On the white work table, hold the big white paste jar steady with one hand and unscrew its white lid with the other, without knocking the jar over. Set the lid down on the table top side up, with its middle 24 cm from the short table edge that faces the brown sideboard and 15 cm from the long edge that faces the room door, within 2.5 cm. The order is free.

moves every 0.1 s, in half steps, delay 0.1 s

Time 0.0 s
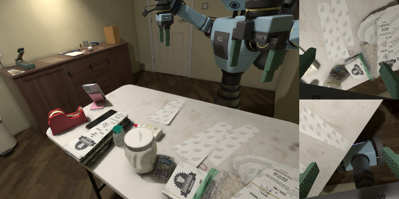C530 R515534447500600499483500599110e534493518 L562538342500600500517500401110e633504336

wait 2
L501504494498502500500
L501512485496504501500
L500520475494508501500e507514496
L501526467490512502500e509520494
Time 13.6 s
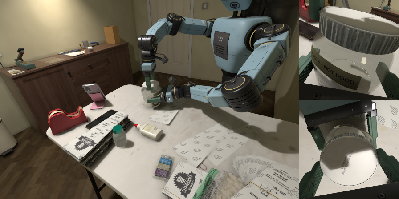C530 R494583431499600500500500400089e531518496 L491599432404517520520500598098e570563357

R500502500502388500500
R500502500502388500500
R500502500502388500500
R500502498502388500500
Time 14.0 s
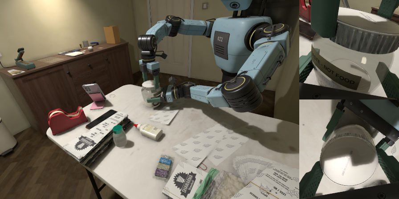C530 R494583431500600499573500432089e530521496 L491599432404517520520499598098e570563357

R500502498502386500500
R500502498502386500500
R500502500500388500500
R500502500500388500500e500498500
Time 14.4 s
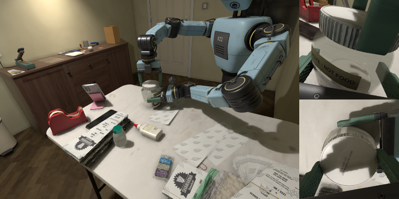C530 R494583431500600500600500507089e529523497 L491599432404517520520499598098e570563357

R500502498500388502500
R501502498502388501500
R501502498502388501500
R500502498500388500500
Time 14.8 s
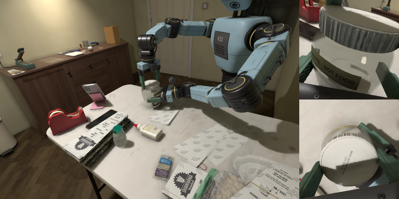C530 R494583431500600500562500578089e529523497 L491599432403517520520500598098e570563357

R500502498500388500500
R500502498500388500500
R501500498500392500500
R501490498500416500500
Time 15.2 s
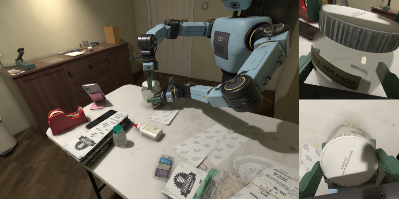C530 R494583431500600500486500599089e529525497 L491599432404517520521500598098e570563357

R501480498500446500500
R501482498500474500500
hold
hold
